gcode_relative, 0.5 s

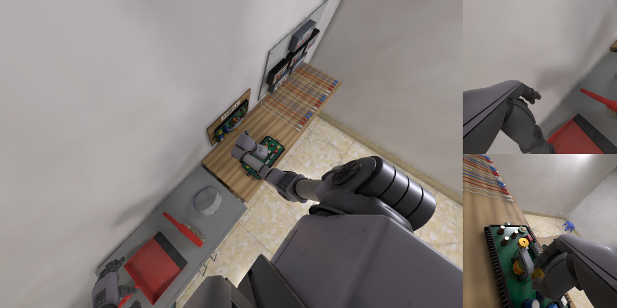R 300 -419 899, 0 0 -100, -81 -59 0, 14, tips 12 31 124, 22 61 125, 5 61 125, -12 43 56, -28 40 51. L 345 373 1115, 6 7 -100, -98 17 -5, 96, tips 15 12 123, 26 -105 124, 5 -106 125, -16 -106 122, -40 -102 103. Base. Camera 197 -42 1805, 24 -27 -93, -75 -66 0

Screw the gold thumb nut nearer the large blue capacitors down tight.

T1 G91 G1 X-0.8 Y0.3 Z0.1 A-0.1 B-0.1 C-4.3 S0.2
T1 M100 (thumb) 1.8 1.4 -1.0
